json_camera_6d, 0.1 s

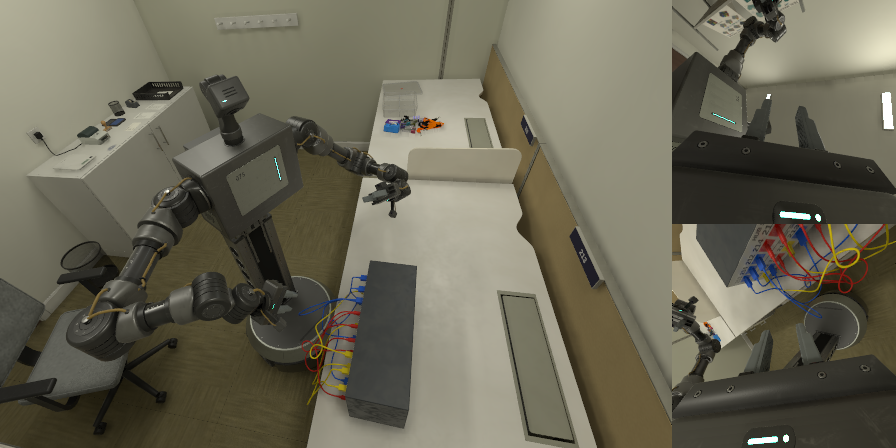R -137 229 931, 45 19 87, -39 92 0, 34. L 123 -96 1124, -64 18 -75, 69 -30 -66, 35. Base. Camera 1127, -9 -70 -71
{"right": {"position": [-0.137, 0.229, 0.931], "rotation": [0.803, 0.338, -0.491, -0.389, 0.921, -0.002], "gripper": 0.034}, "left": {"position": [0.123, -0.096, 1.124], "rotation": [0.347, 0.935, -0.068, 0.688, -0.303, -0.659], "gripper": 0.035}, "base": [0.000, 0.000, 0.000]}

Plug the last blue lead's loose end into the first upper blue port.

{"right": {"position": [-0.190, 0.215, 0.904], "rotation": [0.802, 0.424, -0.422, -0.422, 0.901, 0.102], "gripper": 0.034}, "left": {"position": [0.123, -0.096, 1.124], "rotation": [0.347, 0.935, -0.068, 0.688, -0.303, -0.659], "gripper": 0.035}, "base": [0.000, 0.000, 0.000]}
